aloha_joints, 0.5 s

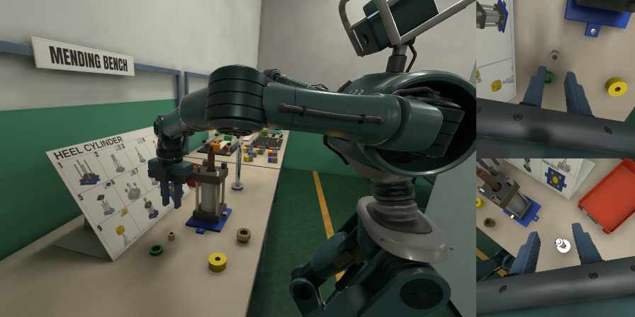R joints 103 75 -85 119 -79 63 1, 459 -233 316, 45 45 -77, 71 -70 0, 46. L joints 97 26 -113 74 -78 73 -51, 555 162 116, 0 1 -100, -100 10 0, 27. Torso joints 406. Base. Camera 255 674 430, 22 -93 -30, -97 -24 5
[1.695, 0.453, -1.976, 1.286, -1.365, 1.274, -0.888, 0.25, 1.790, 1.302, -1.487, 2.080, -1.385, 1.108, 0.015, 0.42, 0.406, 0.000, 0.000, 0.000]

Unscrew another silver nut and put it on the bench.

[1.796, 0.426, -1.890, 1.306, -1.319, 1.420, -1.211, 0.29, 1.790, 1.302, -1.487, 2.080, -1.385, 1.108, 0.015, 0.42, 0.406, 0.000, 0.000, 0.000]
